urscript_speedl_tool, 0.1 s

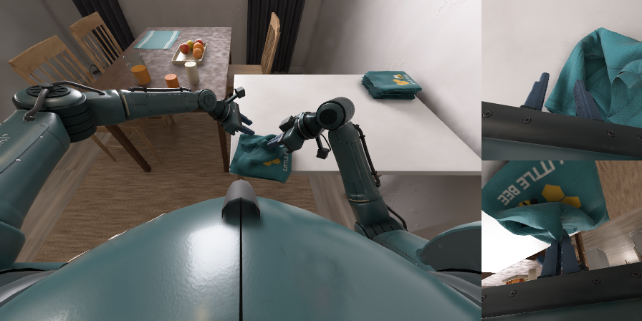R 104 407 360, -50 81 30, -49 1 -87, 4. L 34 439 469, 69 69 21, 15 15 -98, 39. Base. Head 0 54. Camera 1286, 0 81 58, 100 0 0

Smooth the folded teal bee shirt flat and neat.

speedl(in_tool([0.011, 0.004, -0.008, 0.00, 0.00, 0.00]), a=5) # right
rq_move(245) # right
speedl(in_tool([0.035, -0.048, 0.004, 0.13, -0.09, 0.02]), a=5) # left
rq_move(127) # left
set_base([0.000, 0.000, 0.00])
set_head([0.00, 0.00])
